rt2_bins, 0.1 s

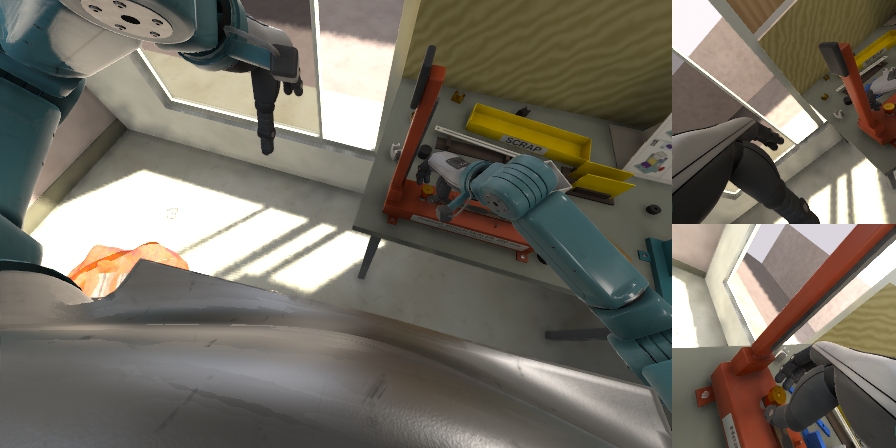R 477 -112 884, 10 5 -99, 89 45 11, 32, tips 15 23 124, 24 70 126, 7 70 125. L 387 158 1107, 0 0 -100, -100 0 0, 96, tips 15 12 123, 21 -106 124, 4 -106 125. Base. Camera 121 14 1361, 42 10 -90, 24 -97 0

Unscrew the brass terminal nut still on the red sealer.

0 128 128 128 127 129 83 170 128 128 128 128 128 128 128 128 128 128 128 128 128 128 128 0 128 128 128 128 128 128 128 128 128 128 128 128
